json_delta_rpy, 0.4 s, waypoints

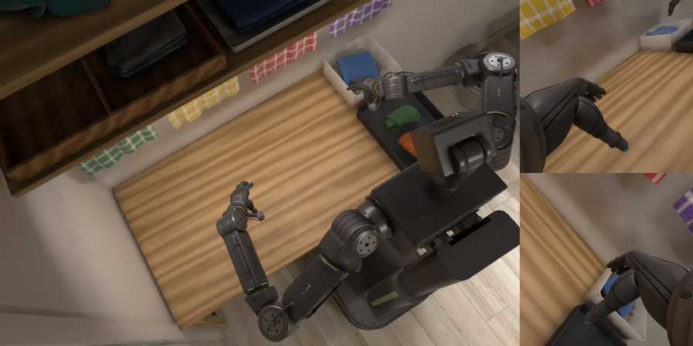R 497 -149 1002, 7 1 -100, 98 18 7, 81, tips 13 -10 103, 17 89 104, 3 90 105, -10 90 102, -24 88 86. L 381 360 986, -1 -36 -93, -95 31 -11, 81, tips 12 10 103, 18 -89 104, 3 -89 105, -11 -90 102, -23 -88 86. Base. Camera -57 449 2288, 36 -11 -93, -51 -85 -10

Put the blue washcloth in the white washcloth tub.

{"right": {"position": {"x": 2.2, "y": -71.5, "z": -1.0}, "rotation": {"roll": -0.1, "pitch": -0.5, "yaw": 4.3}, "thumb": {"thumb_x": 0.0, "thumb_y": -0.3, "thumb_z": 0.4}, "index": {"index_x": -0.1, "index_y": -0.6, "index_z": 0.2}, "middle": {"middle_x": 0.0, "middle_y": 0.2, "middle_z": 0.0}, "ring": {"ring_x": 0.1, "ring_y": -0.6, "ring_z": 0.1}, "little": {"little_x": -0.1, "little_y": 0.1, "little_z": -0.1}}, "left": {"position": {"x": -0.2, "y": -3.6, "z": -0.5}, "rotation": {"roll": 0.0, "pitch": 0.0, "yaw": -5.2}, "thumb": {"thumb_x": 0.0, "thumb_y": 0.2, "thumb_z": 0.5}, "index": {"index_x": -0.1, "index_y": 0.0, "index_z": 0.2}, "middle": {"middle_x": 0.1, "middle_y": -0.2, "middle_z": 0.0}, "ring": {"ring_x": 0.1, "ring_y": -0.2, "ring_z": -0.1}, "little": {"little_x": 0.1, "little_y": -0.1, "little_z": 0.5}}}
